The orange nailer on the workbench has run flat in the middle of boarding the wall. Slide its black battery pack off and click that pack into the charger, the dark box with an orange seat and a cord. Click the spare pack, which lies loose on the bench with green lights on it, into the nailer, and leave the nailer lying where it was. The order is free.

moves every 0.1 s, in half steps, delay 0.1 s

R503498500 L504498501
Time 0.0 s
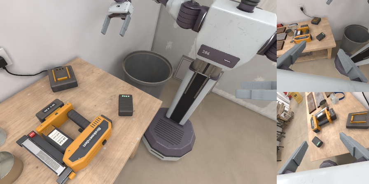C548 R479586411475561425419529551104e525560516 L582568322430556544568532566104e686557302

R506504494501498501500
R511516486503494503500
R520534469507486504500 L501500501
R527550453511480506500
R532564439514476508500
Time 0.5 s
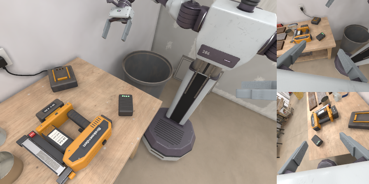C548 R481592406479564426415525546104e522560514 L582568322430556544568532566104e686557302

R536570435514472508500
R538572433514470508500
R538572433516470510500
R541574433514470511500
R539574435514472511500
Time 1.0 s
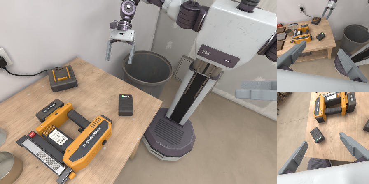C548 R490611388492572431404513524104e504560500 L582568322430556544568532566104e686557302

R538574433516472510500
R536572432516472510500
R535572436514472508500
R532566442514474508500
R528552455513480507500
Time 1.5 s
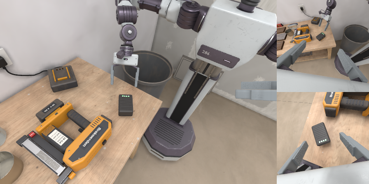C548 R499631370503581441400503500104e487564475 L582568322430556544568532567104e686557302

R521536467509486506500
R513518484503492503500
R507506496
hold
R501498501
